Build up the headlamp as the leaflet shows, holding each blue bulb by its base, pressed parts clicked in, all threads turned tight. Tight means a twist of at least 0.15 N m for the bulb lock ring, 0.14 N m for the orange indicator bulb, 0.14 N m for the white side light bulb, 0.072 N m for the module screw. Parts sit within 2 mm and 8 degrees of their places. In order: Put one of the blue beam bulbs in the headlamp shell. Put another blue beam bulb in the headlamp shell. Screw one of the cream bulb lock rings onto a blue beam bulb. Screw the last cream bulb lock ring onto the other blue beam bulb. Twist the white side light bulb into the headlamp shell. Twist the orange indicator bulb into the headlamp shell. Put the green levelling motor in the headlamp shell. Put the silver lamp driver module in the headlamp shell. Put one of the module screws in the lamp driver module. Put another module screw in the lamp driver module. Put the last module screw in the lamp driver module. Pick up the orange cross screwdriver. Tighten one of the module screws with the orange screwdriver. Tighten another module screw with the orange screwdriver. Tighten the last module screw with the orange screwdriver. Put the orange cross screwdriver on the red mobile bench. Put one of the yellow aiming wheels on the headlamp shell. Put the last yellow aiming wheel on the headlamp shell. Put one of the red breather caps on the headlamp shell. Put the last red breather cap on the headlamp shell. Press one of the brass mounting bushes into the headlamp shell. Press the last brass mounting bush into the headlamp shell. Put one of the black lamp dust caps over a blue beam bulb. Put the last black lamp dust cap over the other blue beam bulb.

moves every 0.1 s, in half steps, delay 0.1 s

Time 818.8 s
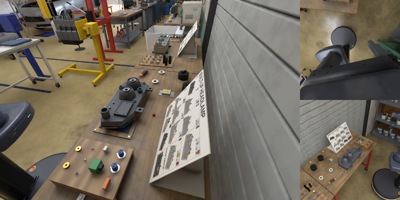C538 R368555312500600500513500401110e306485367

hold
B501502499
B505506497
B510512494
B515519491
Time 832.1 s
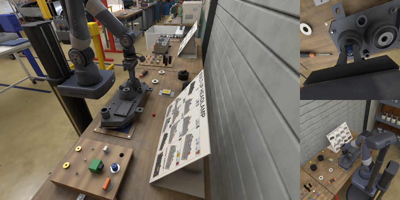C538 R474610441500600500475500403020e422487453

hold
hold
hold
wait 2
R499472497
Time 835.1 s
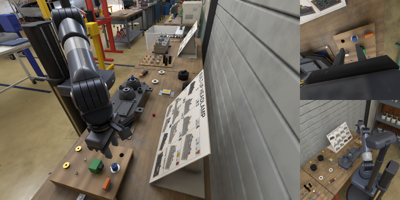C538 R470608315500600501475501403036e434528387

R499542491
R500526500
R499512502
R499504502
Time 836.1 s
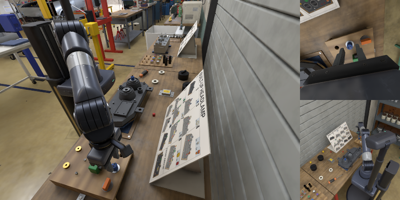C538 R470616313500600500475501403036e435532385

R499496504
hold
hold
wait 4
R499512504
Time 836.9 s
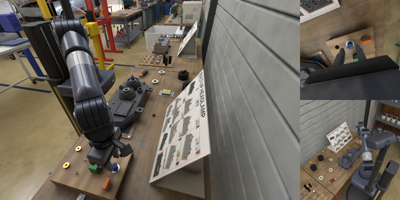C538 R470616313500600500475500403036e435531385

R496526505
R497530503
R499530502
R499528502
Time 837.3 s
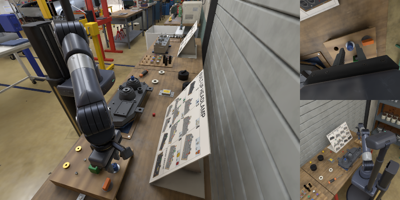C538 R469621313500600501475501403036e435533384

R499526502497500501464
R499514502
hold
hold
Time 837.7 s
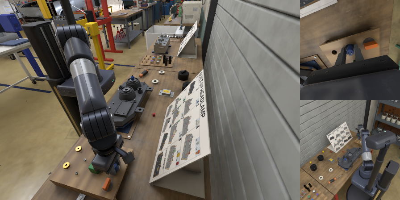C538 R469626313500600500475500403021e436535384

hold
hold
R497470501
R499440502
R500420506
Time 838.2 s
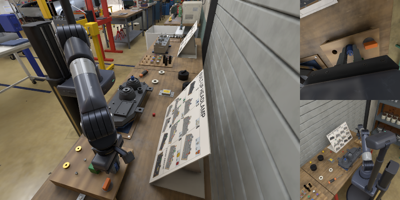C538 R469622313500600499475499403020e435532385

R502414512
R507432526
R510458545
R507472574
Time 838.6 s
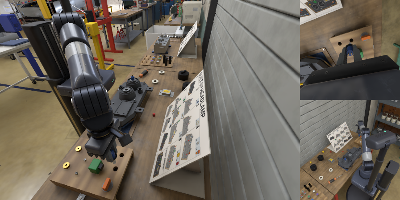C538 R470607317500600499475499403020e434522391

R504472600
R499470618
R496470625
R496468630
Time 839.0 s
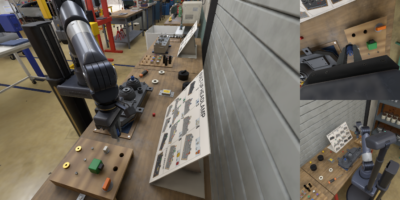C538 R471601340500600499475499403020e431505409

R495468627
R495470627
R494470631
R493470626
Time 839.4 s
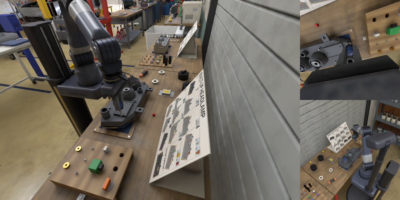C538 R470594368500600499475499403020e424492429

R495470627
R495470627
R496472625
R496478608503500499500
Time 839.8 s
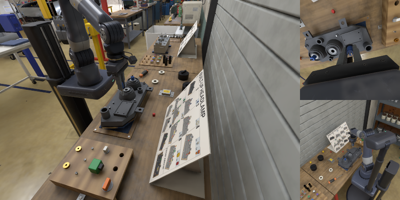C538 R468588396500600499475499403020e413486447

R498488587
R499508562
R500528543
R502540522
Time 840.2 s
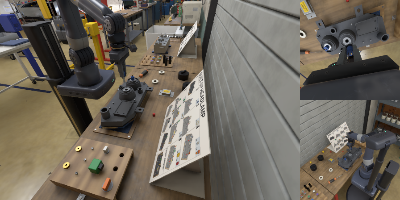C538 R468588414500600499475499403020e408485453

R501542509
R500530500
R500514500
R498504499
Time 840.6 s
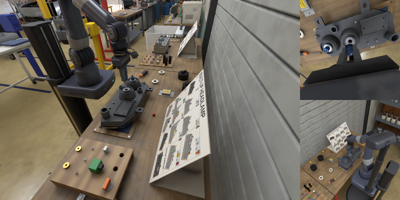C538 R468596416500600500475500403020e411485451

hold
hold
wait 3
R501500498
hold
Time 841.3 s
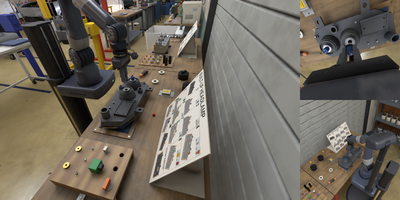C538 R468596416500600500475500403020e412485451

hold
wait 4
R498518499
R498536499502500501500
R500544500
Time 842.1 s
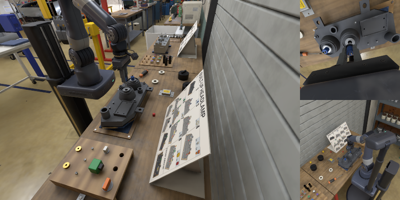C538 R468599416500600500475500403020e414486449

R500544500
R500536500
R498526499
R498520499
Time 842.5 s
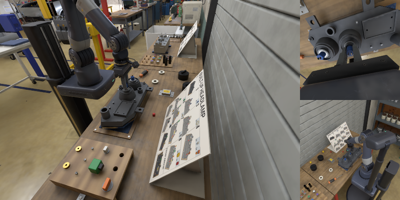C538 R468607416500600501475500403020e420487445

R498518499
R500512500
hold
hold
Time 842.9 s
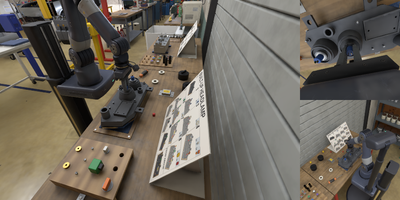C538 R468610416500600500475500403020e421488445

hold
R500500500500500500510
hold
hold
hold
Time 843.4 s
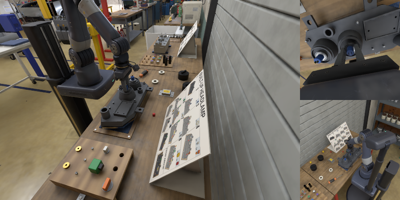C538 R468610416500600500475500403030e421488445

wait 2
R499472497
R500446500
R503436508
R511442517500496500504
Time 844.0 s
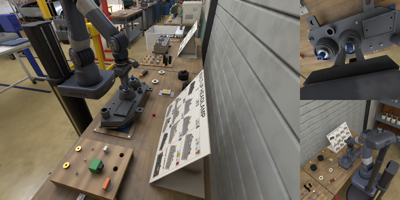C538 R468602416500600500475500403030e415486449

R520466531500492500500
R531492547500488500506
R545510565500484500500
R555520580500482500507
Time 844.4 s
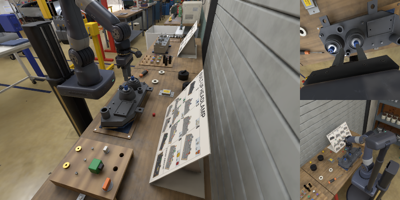C538 R474597424500600500482500402039e415486452

R563528591502478501500
R568532600503476499507
R569534602501476498500
R569536604501474498507
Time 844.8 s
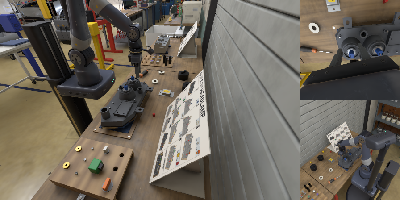C538 R488603445499600500499500400053e428489454

R567538604503474499500
R566538599503476499503
R556532582503480499500
R543528564503484499503
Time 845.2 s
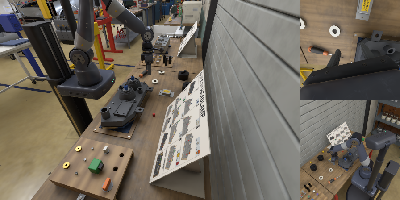C538 R502611467499600500517500402063e443495462

R534536550501488498500
R527550541501490498500
R515552523
R505546509
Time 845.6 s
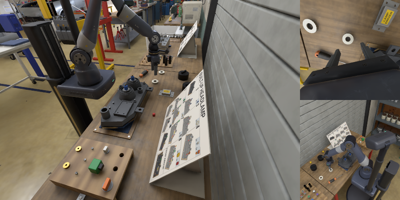C538 R509620478500600500526500403066e453502467

R500526500
R498514499
hold
hold
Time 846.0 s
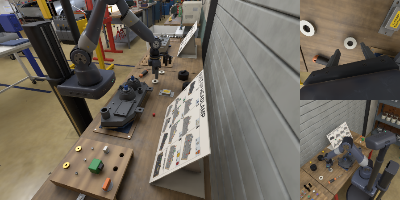C538 R510626478500600500526500403066e456503468

hold
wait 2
R497498497
hold
hold
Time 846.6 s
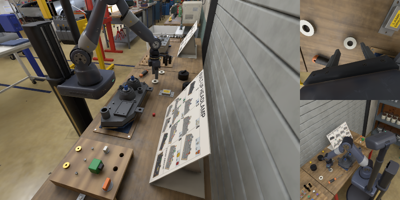C538 R509626478500600500526500403066e456503467

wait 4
R498514499500484500500
R500528500500468500500
R501538498500464500500
R499540497500468500500
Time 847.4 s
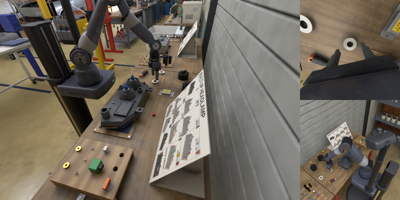C538 R510630478500600500541500409066e459506468

R499536497500482500500
R498528499500494500460
R498514499500498500460
R498504499500500500460
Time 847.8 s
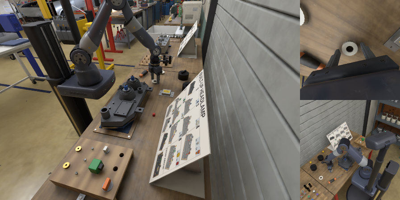C538 R510638478499600500551500414058e463510469

R498498499501500498460
R498498499501500498490
R498498499500500500490
R498498499500500500490
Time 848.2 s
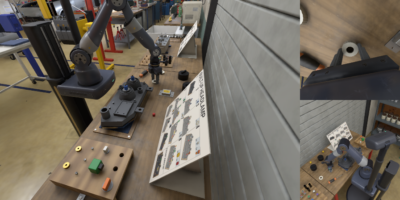C538 R510638478500600500552500414048e463510469

hold
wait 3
R497474497
R495448491500496500500
R482430474500480500500
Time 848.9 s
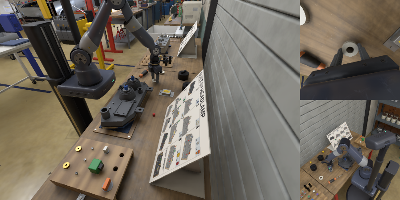C538 R509632477500600500552500415048e459506468

R470422456500464500500
R458418438500450500500
R449424426499440502500
R444426418497432501500
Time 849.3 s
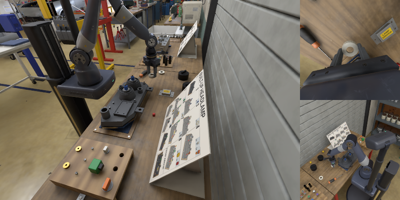C538 R501615465500600500580500439047e444495460

R442430417498432499500
R441434415500430500500
R439438409499426502500
R438442407497422501500
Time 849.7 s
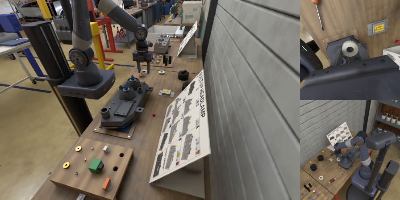C538 R488601446500600500599500489047e425488454

R436448406498422499500
R437456409500424500500
R441464415497430501500
R451474427497440501500
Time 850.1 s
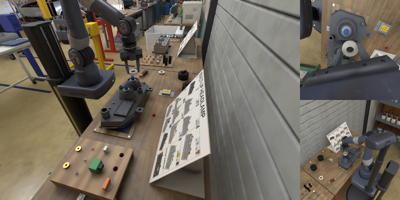C538 R475591427501600500590499544047e410485453

R461486440497452501500
R473506455497464501500
R479524466499472502500
R488536480500484500500
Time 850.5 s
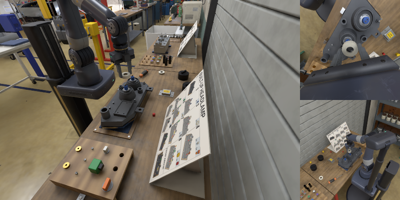C538 R468592417500600500572500569048e409485452

R495538491500494500500
R498526499
R500512500
hold
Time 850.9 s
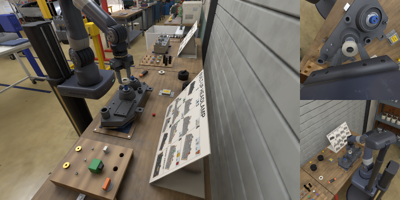C538 R468598416500600500570500571048e413485450

hold
hold
hold
hold
R500500500
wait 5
R497520503
R494542504
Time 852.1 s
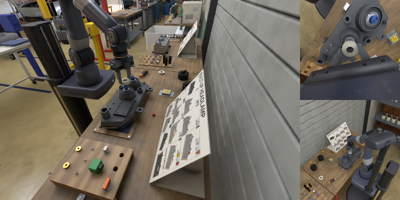C538 R467600416500600500571500571048e414486449

R497546501
R498542499
R498532499
R500524500
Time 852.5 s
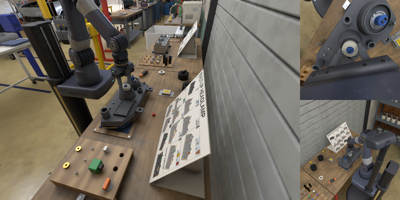C538 R467609416500600500571500571048e420487446

R500512500
hold
hold
R497504501500538500500
R497504501500580500500
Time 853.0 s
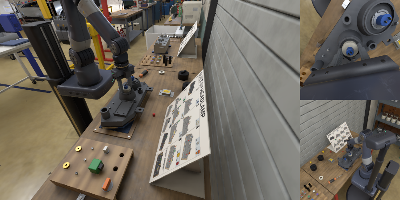C538 R467610416500600500573500569047e421487445

R497504501500602500500
R498504499500612500500
R498504499502616501500
R498504499502616501500
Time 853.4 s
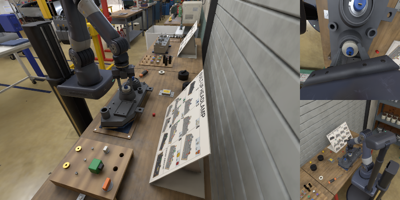C538 R468610416500600499600500498047e421488445

R496504500500618500500
R496504500500614500500
R496504500500616500500
R496504500502618501500
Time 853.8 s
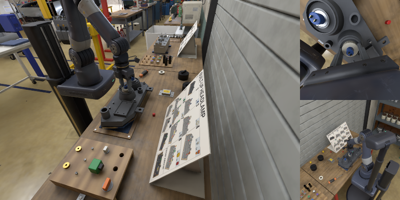C538 R468610416500600500562500422047e421488445

R496504500502616501500
R496504500502616501500
R496504500502614501500
R495504502502610501500
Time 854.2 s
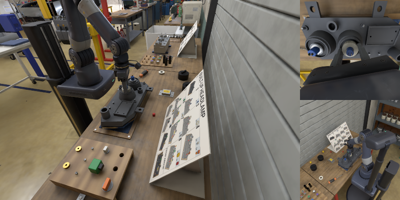C538 R468610416501600500480500402047e421488445

R495504502502592501500
R495504502502574501500
R495504502502552501500
R495502502502534501500
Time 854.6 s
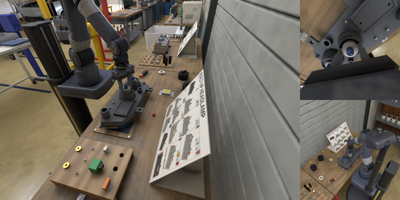C538 R468610416501600499426500432047e421488445

R495502502501518503500
hold
hold
R495502502501508503500
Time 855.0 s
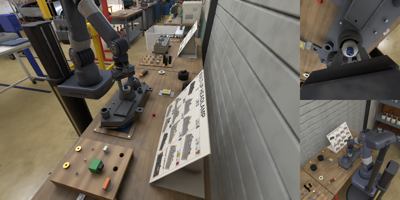C538 R468610416501600500419500441047e421488445

R495502502501512503500
hold
hold
R497502503502512501500
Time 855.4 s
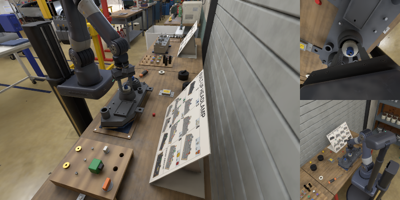C538 R468610416500600500417500444047e421488445

R497502503502518501500
hold
hold
R497502501
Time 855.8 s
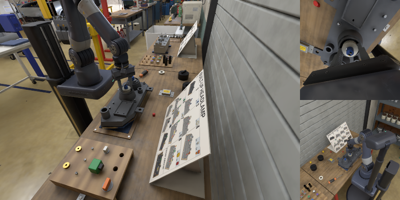C538 R468610416501600500414500449047e421488445

R498500499501506503511
hold
hold
hold
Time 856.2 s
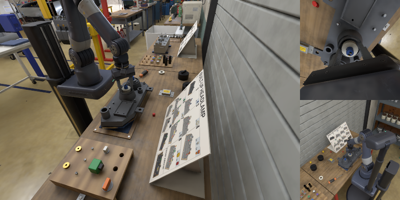C538 R467611416500600500413500451058e421488444

hold
hold
R501474503
R503450508500498500500
R511444521499490497500
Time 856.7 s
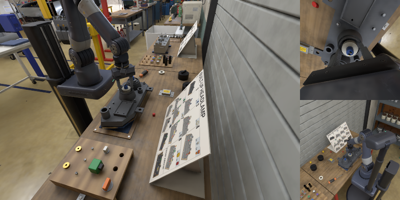C538 R468607416499600500413500451058e418487447

R520454536500482500500
R528470550500476500500
R533486558500472500503
R545494578502464501500
